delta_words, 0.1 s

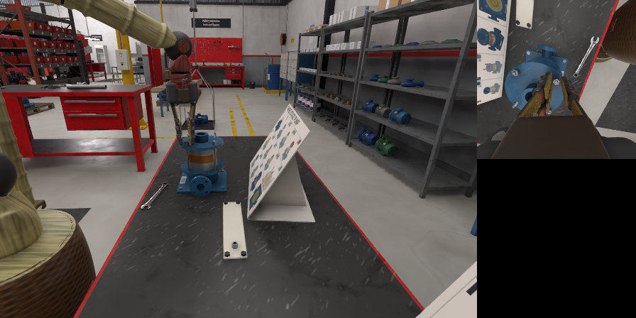R -172 250 833, 1 100 1, -95 1 -31, 20. Camera 435, 0 36 93, 100 -1 0

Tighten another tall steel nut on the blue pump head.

R right 1 near 1 ccw 29
